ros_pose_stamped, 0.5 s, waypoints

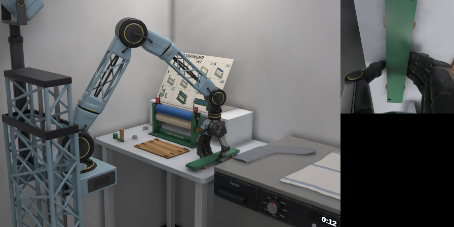R 591 -297 29, 1 0 -100, 1 100 0, 58, tips 0 -42 176, 30 39 178, 0 39 178, -30 39 178. Camera -938 -1503 754, 69 67 -26, 70 -72 0
pose: {position: {x: 0.5905, y: -0.2973, z: 0.0287}, orientation: {x: 0.004, y: 1.000, z: -0.002, w: 0.004}}
gripper: {position: 0.0575}
thumb: {thumb_x: 0.0000, thumb_y: -0.0421, thumb_z: 0.1760}
index: {index_x: 0.0303, index_y: 0.0388, index_z: 0.1781}
middle: {middle_x: 0.0000, middle_y: 0.0387, middle_z: 0.1782}
ring: {ring_x: -0.0303, ring_y: 0.0390, ring_z: 0.1780}

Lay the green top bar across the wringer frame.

pose: {position: {x: 0.5905, y: -0.2975, z: 0.0312}, orientation: {x: 0.004, y: 1.000, z: -0.002, w: 0.004}}
gripper: {position: 0.0356}
thumb: {thumb_x: 0.0000, thumb_y: -0.0140, thumb_z: 0.1683}
index: {index_x: 0.0303, index_y: 0.0218, index_z: 0.1751}
middle: {middle_x: 0.0000, middle_y: 0.0217, middle_z: 0.1752}
ring: {ring_x: -0.0303, ring_y: 0.0216, ring_z: 0.1750}
